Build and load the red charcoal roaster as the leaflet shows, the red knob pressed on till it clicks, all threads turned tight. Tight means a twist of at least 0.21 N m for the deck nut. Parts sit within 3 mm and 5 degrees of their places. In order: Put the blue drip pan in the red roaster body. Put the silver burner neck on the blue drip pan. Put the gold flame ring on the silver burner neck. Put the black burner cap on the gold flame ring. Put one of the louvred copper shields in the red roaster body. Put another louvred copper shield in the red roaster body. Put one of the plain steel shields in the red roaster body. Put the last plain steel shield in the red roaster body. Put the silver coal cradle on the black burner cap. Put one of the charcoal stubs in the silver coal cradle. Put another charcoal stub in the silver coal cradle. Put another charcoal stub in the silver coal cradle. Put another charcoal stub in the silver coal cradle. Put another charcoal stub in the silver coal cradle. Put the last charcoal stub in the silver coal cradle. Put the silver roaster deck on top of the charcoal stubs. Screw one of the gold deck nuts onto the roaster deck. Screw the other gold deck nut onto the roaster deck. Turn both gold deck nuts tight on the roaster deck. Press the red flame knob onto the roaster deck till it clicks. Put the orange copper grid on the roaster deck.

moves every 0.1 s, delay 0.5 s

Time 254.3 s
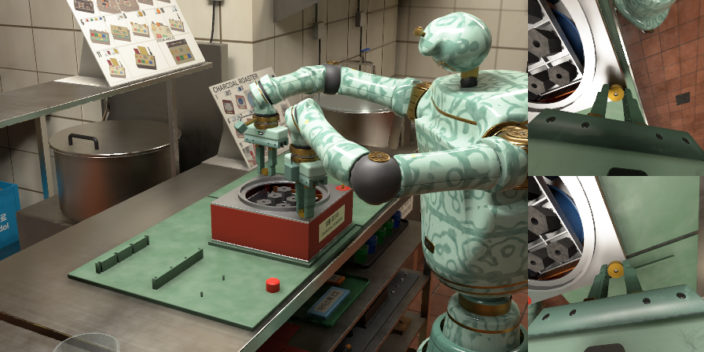C519 R501650690500600500428500569025e548597745 L522649614500600500537499407025e551605550

R501499500500560501500 L499499502501562500500e500502501
R501499500500559500500 L499499502501562500500e500506503
R501499500499559500500 L499499502501563500500
R501499500499555500500 L499499502501559500500
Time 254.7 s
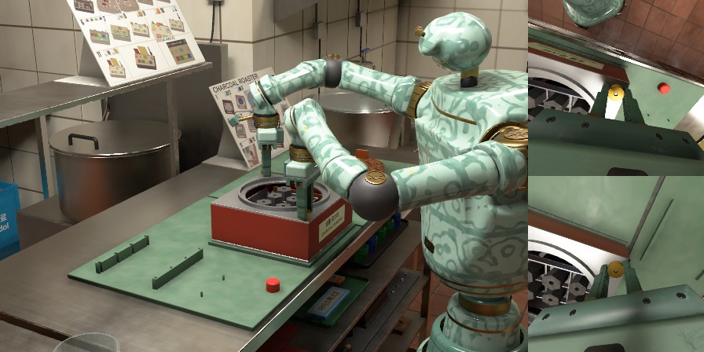C519 R501650690500600500504500600025e548592744 L522649614501600499450500413025e551615552

R501499500500536500500 L499499502501538500500
R501499500500514500500 L500499503501515500500
hold
hold
